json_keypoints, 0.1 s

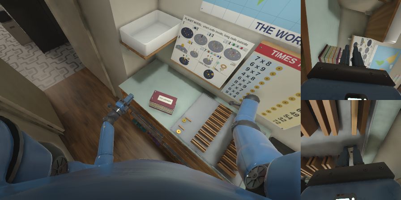R 496 -600 21, -13 -22 -97, 86 -51 0, 17. L 556 177 140, 87 -49 0, 0 1 100, 13. Base. Camera 99 6 857, 52 4 -85, 8 -100 0
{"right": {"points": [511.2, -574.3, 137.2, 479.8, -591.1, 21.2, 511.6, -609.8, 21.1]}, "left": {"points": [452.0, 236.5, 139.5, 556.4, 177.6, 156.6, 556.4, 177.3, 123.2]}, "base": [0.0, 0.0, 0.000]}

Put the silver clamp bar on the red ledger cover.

{"right": {"points": [510.7, -573.8, 145.9, 486.7, -595.0, 29.8, 504.0, -605.1, 29.8]}, "left": {"points": [451.8, 236.4, 139.6, 556.3, 177.5, 156.7, 556.2, 177.2, 123.3]}, "base": [0.0, 0.1, 0.000]}
